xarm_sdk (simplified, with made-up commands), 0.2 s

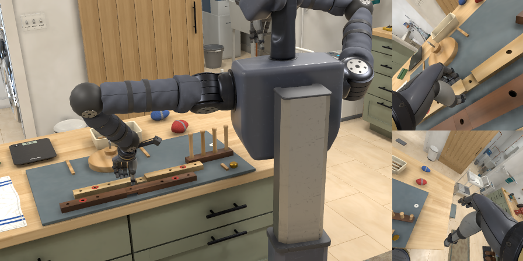R 466 -45 1353, 0 0 -100, 100 0 0, 96, tips 15 -12 123, 21 106 124, 4 106 125, -13 107 122, -28 104 102. L 332 461 930, 0 0 -100, -98 -19 0, 33, tips 15 -21 125, 21 -70 126, 4 -69 126, -12 -68 122, -27 -73 110. Base. Camera -1292 456 1771, 91 -13 -38, -16 -99 -5
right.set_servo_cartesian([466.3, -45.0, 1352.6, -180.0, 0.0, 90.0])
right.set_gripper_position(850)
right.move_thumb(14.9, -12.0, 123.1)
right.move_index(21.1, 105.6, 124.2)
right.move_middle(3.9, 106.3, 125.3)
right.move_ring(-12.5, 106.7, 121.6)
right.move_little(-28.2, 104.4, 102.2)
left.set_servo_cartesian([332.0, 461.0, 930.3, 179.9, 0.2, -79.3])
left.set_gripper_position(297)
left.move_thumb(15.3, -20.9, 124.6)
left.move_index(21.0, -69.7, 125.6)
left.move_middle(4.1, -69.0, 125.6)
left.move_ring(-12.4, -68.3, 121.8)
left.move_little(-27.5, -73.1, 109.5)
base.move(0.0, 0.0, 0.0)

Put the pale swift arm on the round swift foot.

right.set_servo_cartesian([466.1, -45.1, 1352.7, -180.0, 0.0, 90.0])
left.set_servo_cartesian([330.8, 461.4, 939.1, 179.9, 0.3, -79.2])
left.set_gripper_position(144)
left.move_thumb(17.3, -49.9, 115.6)
left.move_index(20.0, -54.7, 121.6)
left.move_middle(4.1, -63.0, 122.6)
left.move_ring(-12.4, -64.3, 120.8)
left.move_little(-27.5, -66.9, 109.5)
